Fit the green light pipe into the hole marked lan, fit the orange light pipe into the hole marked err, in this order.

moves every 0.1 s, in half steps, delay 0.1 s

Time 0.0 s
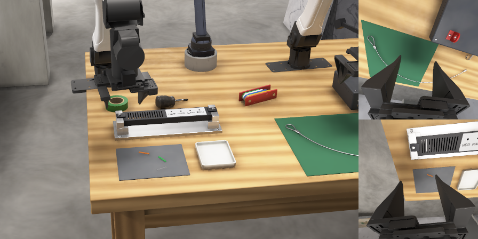C531 R469673558500600502598499522075 L612672591499600500597501523075

hold
R502498498500498500500
R506492496502494500460
R524500482504482500460
R555522461504468498460
R577554445502454498500
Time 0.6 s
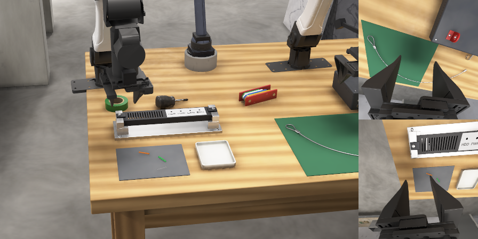C531 R472672555500600503596499529030 L612672591499600500597501523075

R585582437500450498500
R581594437500452498500
R571592443500458498500
R553578461502470498500
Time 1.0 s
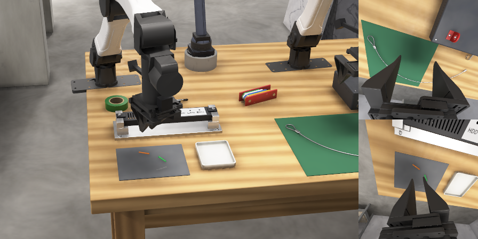C531 R485684545500600503584498554022 L612672591499600500597501523075

R532564481504484500500
R516546494
hold
hold
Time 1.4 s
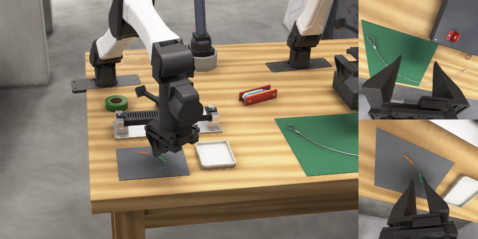C531 R491695540500600504577497564022 L612672591499600500597501523075

R506516502
hold
R506516502
R508518504502498500500
R510522504
R510526504502500504500
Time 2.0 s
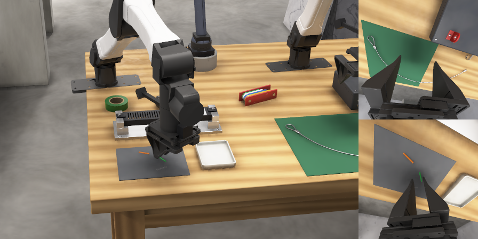C531 R492696540500600504577498564022 L612672591499600500597501523075

R508524504
R506522504
R504522502
R504524504
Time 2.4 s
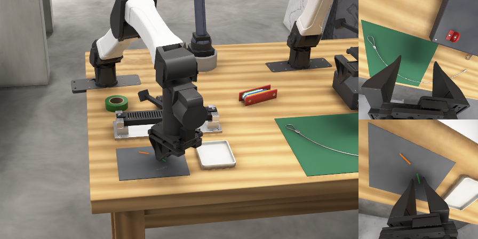C531 R492698540499600504577498564022 L612672591499600500597501523075

R504522504
hold
hold
R504518504502500502484
hold
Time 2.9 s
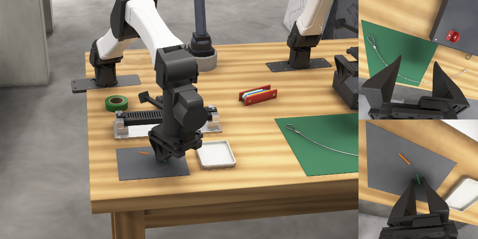C531 R492699540499600504577498564022 L612672591499600500597501523075

hold
hold
R504518504502500502497
hold
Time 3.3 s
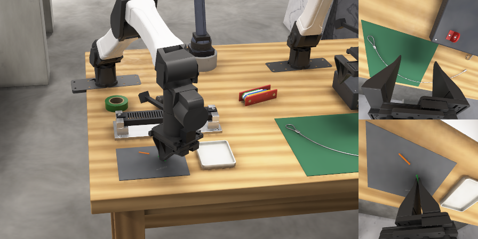C531 R493699540499600504577499564003 L612672591499600500597501523075

R502518504502500502504
hold
R504520504
hold
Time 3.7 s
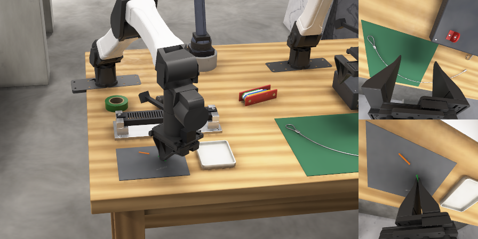C531 R492698540498600504577499564002 L612672591499600500597501523075

hold
R500500500500500500500 L500500500
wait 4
R502486500498494500500
R504474500498484500500
R504472498498466498500
R508478498496448494500
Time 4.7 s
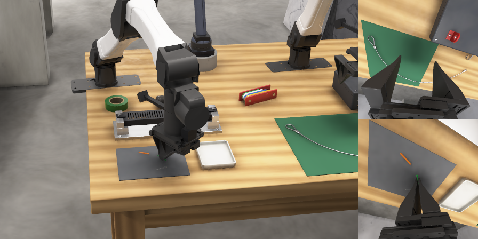C531 R492697541498600504570498572002 L612672591499600500597501523075

R508484500496438494500
R506488504498440494500
R506494502498454494500
R504500500496472496500
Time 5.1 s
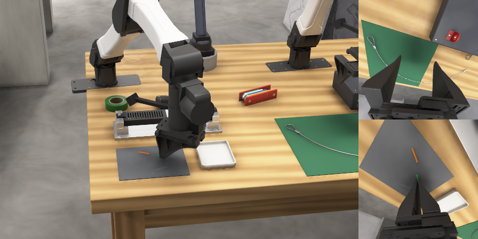C531 R492697541499600504541497591002 L612672591499600500597501523075

R506502500496486496500
R506500502498494498500
R506500502
R506502502498498498515
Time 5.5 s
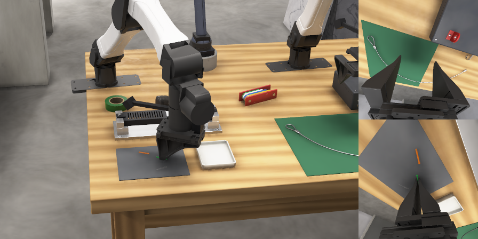C531 R492699541499600504534497594002 L612672591499600500597501523075

hold
hold
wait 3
R506492498498498494500
R504480498496500488500
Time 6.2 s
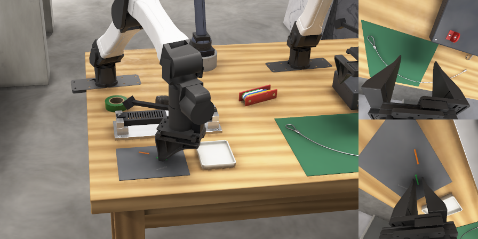C531 R492698542500600504535496594017 L612672591499600500597501523075

R506474498494502478500
R504470494491504468500
R500470488485504458500
R498470488481504452500
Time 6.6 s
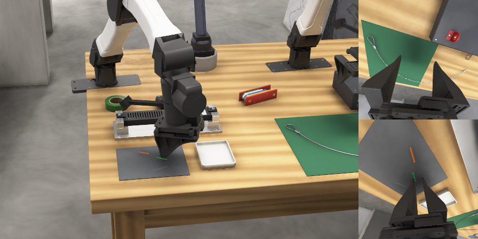C531 R493696542518598501536492593017 L612672591499600500597501523075

R498476490481502452500
R500480494481500454500
R502486496481498458500
R500490498481496466500
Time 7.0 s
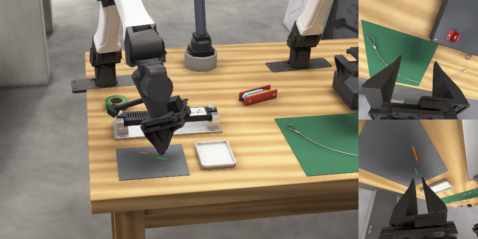C531 R493694541547588490535492593017 L612672591499600500597501523075

R498494496484498476500
R498496496490498486500
hold
hold
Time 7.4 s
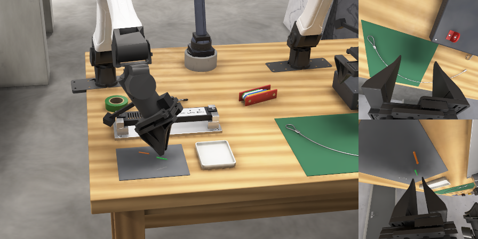C531 R493695541556582486533493594017 L612672591499600500597501523075

hold
R498500498496500498500
R496510498498500498500
R494516496500504500500
R494518492498506500500
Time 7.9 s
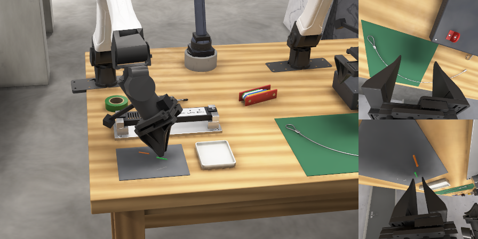C531 R493696541556582486533493594017 L612672591499600500597501523075

R492524496
R490528504502504502500
R492528506504504504500
R492528504506504504500
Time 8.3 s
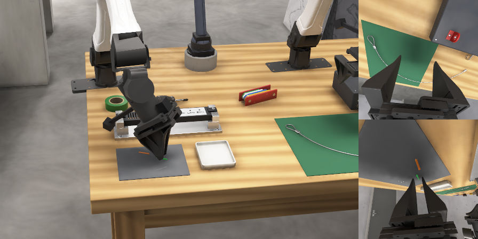C531 R492698541555582484535494594017 L612672591499600500597501523075

R490526504
hold
hold
R492526504506502504488
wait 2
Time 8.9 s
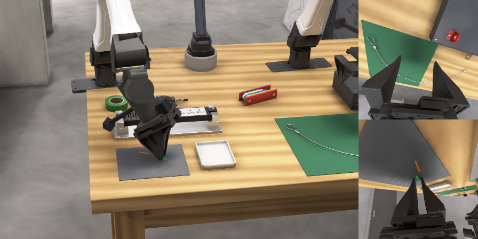C531 R492698541555582484535494593003 L612672591499600500597501523075

hold
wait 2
R492526504504502504497
hold
hold
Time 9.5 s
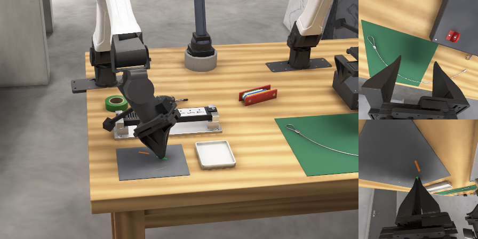C531 R492698541555582484535494594002 L612672591499600500597501523075

R492526504506502504505
R496508506504502502500
R504476506500500502500
R508450516494492512500
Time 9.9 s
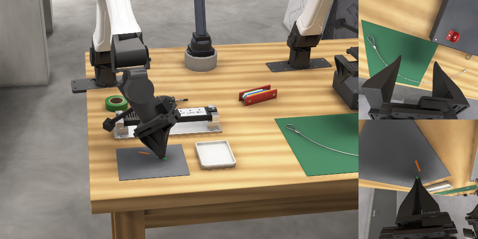C531 R493698541556582484535494594002 L612672591499600500597501523075

R511434530487478530500
R521428538479462548500
R525430544475448560500
R523442554473440568500
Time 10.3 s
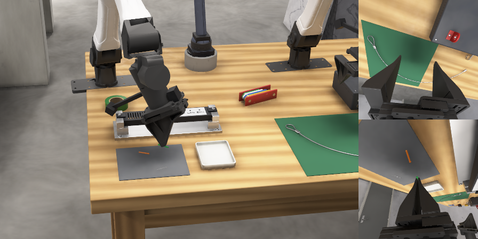C531 R494691547541590488522503597002 L612672591499600500597501523075

R519458566473438572500
R515468568473438572500
R513470564471436568500
R513472558469436565500
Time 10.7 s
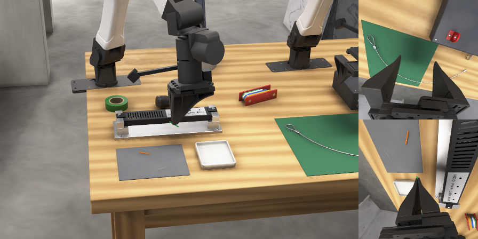C531 R499684558502598479475521595002 L612672591499600500597501523075

R517472554463434563500
R517474552461434561500
R515478554459434561500
R517486550459440555500
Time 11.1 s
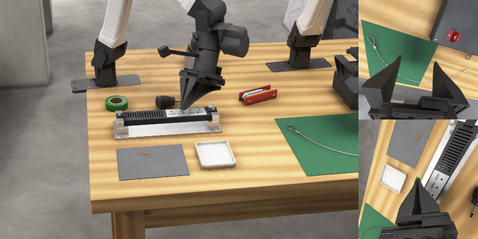C531 R504680570475582448424517563002 L612672591499600500597501523075

R517500546463446549500
R515510538473460538500
R510520528486480520500
R506522516494494508500
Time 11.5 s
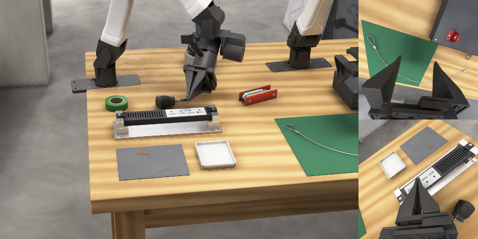C531 R507680578475562425406503535002 L612672591499600500597501523075

R500518508
hold
hold
R500506504
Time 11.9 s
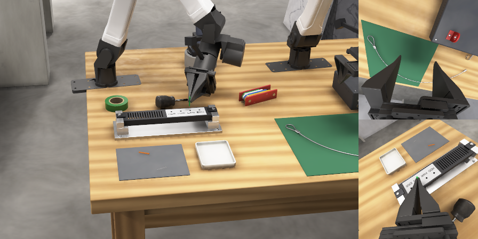C531 R507682580475559424405501532002 L612672591499600500597501523075

hold
hold
R500510504502500500500
R500514504504500500500
R500512504506500496500
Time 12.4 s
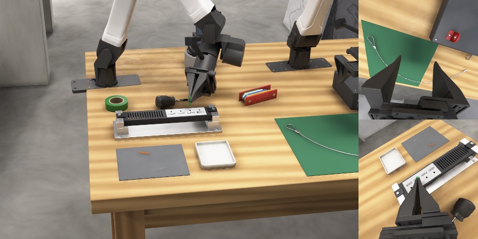C531 R507683580475560424405501532002 L612672591499600500597501523075

R500510502506500494500
R500516502
R500520500504500500500
R500516500502500502500
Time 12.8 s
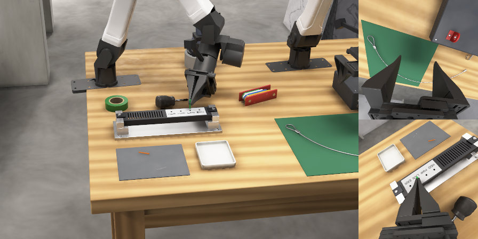C531 R507685580476562426406502533002 L612672591499600500597501523075

R500516500
R498516498
R498520498
R504520498504500498500
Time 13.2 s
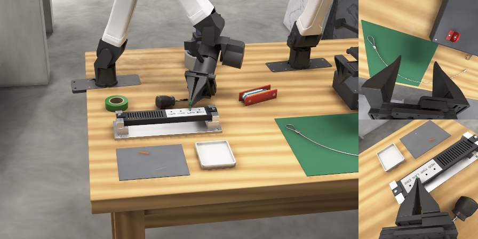C531 R508685580475562425405502533002 L612672591499600500597501523075

R508518496
R504518498
R498516498
R496514500
R494514504
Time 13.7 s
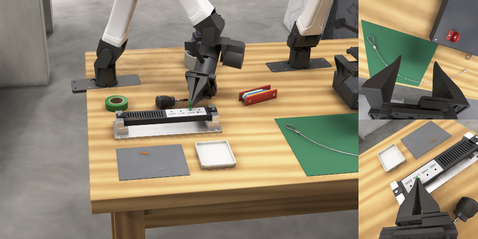C531 R508685579476561425405502532002 L612672591499600500597501523075

R498522508
R504528508508500498500
R502530506
R500530504
R500530504
hold
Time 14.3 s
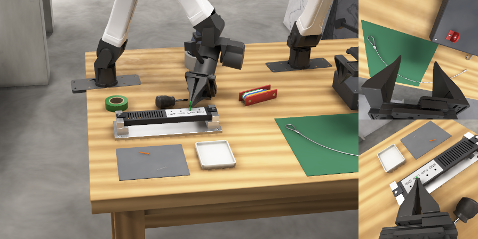C531 R508686580476561425406503533002 L612672591499600500597501523075

hold
R502526506508500500500
hold
R502522504
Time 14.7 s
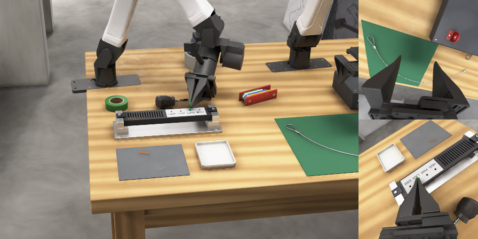C531 R508687580476561425405503532002 L612672591499600500597501523075

R502518502
R504516504
R504520504508500500500
R502522504
hold
R502522506
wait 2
R500518502506500500512
R500510500504500500500
R502492500502500500500
